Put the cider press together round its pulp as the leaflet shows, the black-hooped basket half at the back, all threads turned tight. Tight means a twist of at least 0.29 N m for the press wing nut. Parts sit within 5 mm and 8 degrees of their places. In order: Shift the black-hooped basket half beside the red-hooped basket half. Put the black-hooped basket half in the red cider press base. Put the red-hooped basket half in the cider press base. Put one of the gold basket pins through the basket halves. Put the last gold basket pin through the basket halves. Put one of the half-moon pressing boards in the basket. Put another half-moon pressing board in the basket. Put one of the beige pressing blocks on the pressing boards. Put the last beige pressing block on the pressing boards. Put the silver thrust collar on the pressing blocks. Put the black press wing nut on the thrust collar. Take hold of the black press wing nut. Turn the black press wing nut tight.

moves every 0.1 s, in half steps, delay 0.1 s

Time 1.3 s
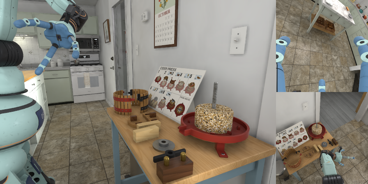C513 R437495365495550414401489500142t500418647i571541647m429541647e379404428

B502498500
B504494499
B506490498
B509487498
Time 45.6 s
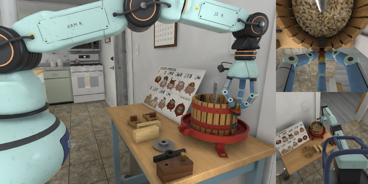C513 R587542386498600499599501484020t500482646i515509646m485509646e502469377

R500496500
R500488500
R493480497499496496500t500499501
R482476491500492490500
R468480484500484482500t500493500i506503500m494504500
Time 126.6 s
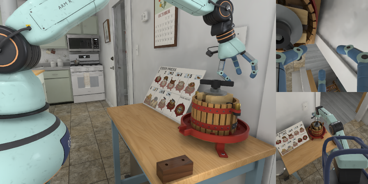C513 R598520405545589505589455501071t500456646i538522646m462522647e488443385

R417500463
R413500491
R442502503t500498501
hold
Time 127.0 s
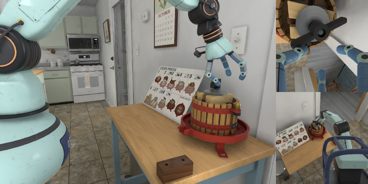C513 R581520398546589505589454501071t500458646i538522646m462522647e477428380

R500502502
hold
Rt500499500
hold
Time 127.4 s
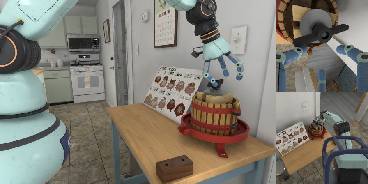C513 R580521399546589505589454501072t500456647i538522646m462522647e475427380

hold
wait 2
R474502534
R454504566
R472502587
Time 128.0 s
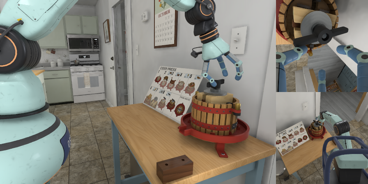C513 R578521401545589505589454501072t500456647i538522646m462522647e474426381

R508500590
R544502579
R572504555
R588504521
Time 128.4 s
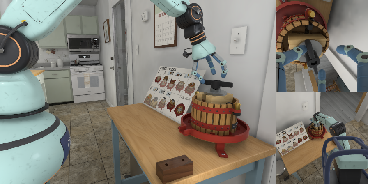C513 R578521419545589505589454501072t500455647i538522646m462522647e476430389

R591502484t500501500
R575500446
R550502423t500502500
R511500410t500503500
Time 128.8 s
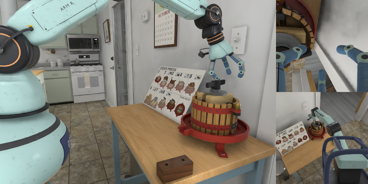C513 R596522417545589505589455501073t500454647i538522646m462522647e487444390

R475500413
R440500432
R417502461
R410502497
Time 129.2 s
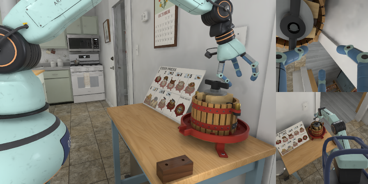C513 R592522400546589505589454501070t500458647i538522646m462522647e484436381

R415500533t500498500
R440502567t500497500
R467502582
R489502567t500497500
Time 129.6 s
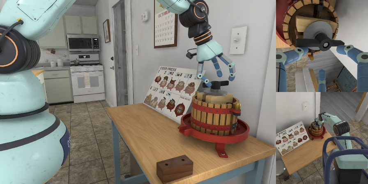C513 R575522405546589505589454501071t500458647i538522646m462522647e473425383

R505500544
R512500532
R516500529
R513500524t500501500
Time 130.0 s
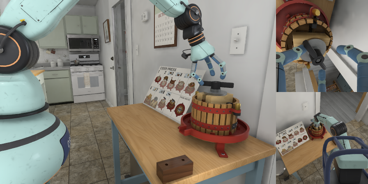C513 R575522416545589505589455502073t500454646i538522646m462522647e473427388

hold
Rt500504500
Rt500505500
Rt500506500
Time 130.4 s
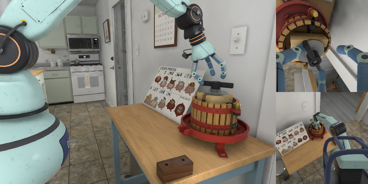C513 R576522417545589504589455503074t500452647i538522646m462522647e474428389

R502498510506504499500
R499494504508502500500t500499500i507504500m493504500
R498480500509502502500t500490500i512507500m488507500
R495464493508500500500t500495500i506503500m495503500
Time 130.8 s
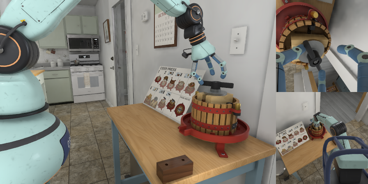C513 R575521417544589507590456503079t500451647i541524647m459524647e474428388

R487456476508500498500t500485500i512506500m488507500
R479458457506500497500t500476499i519510500m481511500
R466470433505498493500t500474500i524514500m476514500
R455486415502498487500t500482499
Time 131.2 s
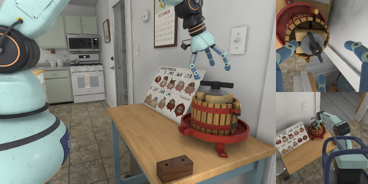C513 R572513411546588511589454502121t500430647i558533647m442534648e469422384

R446492403499500486500t500493500i508505499
R446494401497502484500
R445496399495504485500
R448498400491506485500
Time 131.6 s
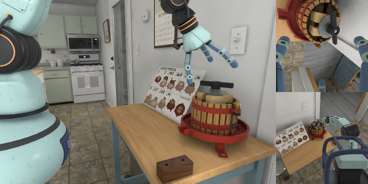C513 R561511390556582510583444502142t500418647i571541647m429541647e456412375

R448498402489506488500
R451498408490506490500
R461498428490506492500
R474500452493506495500
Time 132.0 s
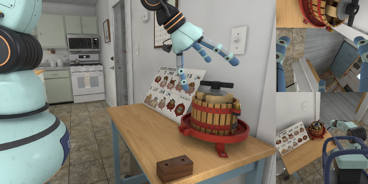C513 R550510370564577502577436502142t500418647i571541646m429541647e444407369

R489502474
hold
hold
hold
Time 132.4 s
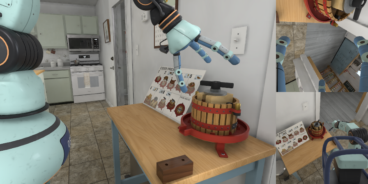C513 R548510365565576499576435502142t500418647i571541646m429541647e441406368

hold
hold
R500502500
hold
hold
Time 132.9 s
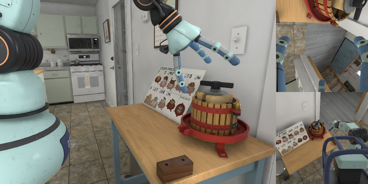C513 R548510365564576499576436502142t500418647i571541646m429541647e442406368

hold
hold
hold
hold
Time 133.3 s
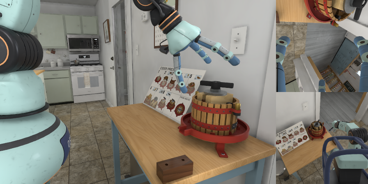C513 R548510365564576499576436502142t500418647i571541646m429541647e442406368

hold
hold
hold
hold
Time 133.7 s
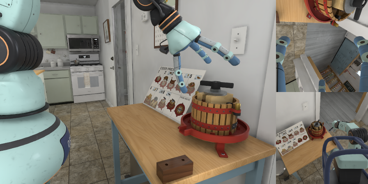C513 R548510365564576499576436502142t500418647i571541646m429541647e442406368

done
